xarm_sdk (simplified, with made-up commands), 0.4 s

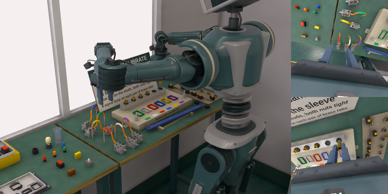R 533 -152 131, 0 -1 -100, 0 -100 1, 14. L 370 360 214, 0 1 -100, 1 -100 -1, 42. Base. Camera -692 1211 849, 64 -65 -42, -71 -70 0
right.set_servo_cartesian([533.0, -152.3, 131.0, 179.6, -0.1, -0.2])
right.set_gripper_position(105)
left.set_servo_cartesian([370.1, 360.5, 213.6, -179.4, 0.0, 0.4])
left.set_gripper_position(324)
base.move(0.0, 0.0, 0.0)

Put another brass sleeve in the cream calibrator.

right.set_servo_cartesian([529.4, -100.1, 116.7, 179.7, -0.2, -0.1])
right.set_gripper_position(60)
left.set_servo_cartesian([370.1, 360.6, 213.6, -179.4, 0.0, 0.4])
